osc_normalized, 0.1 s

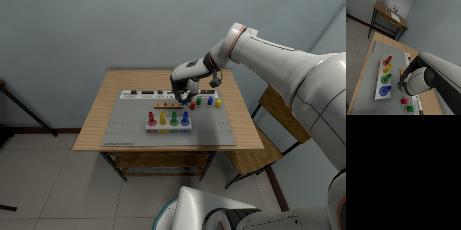R 457 249 988, 2 1 -100, 20 98 1, 0, tips 22 53 177, 23 79 178, 9 63 93, -14 60 82, -31 58 75. Camera 14 176 1435, 61 16 -77, 26 -97 0

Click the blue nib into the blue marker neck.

[-0.037, -0.029, 0.000, -0.007, -0.005, 0.036, 1.00, 0.000, 0.000, 0.000, 0.000, 0.000, 0.000, 0.000, 0.000, 0.000, 0.000, 0.000, 0.000, 0.000, 0.000, 0.000]
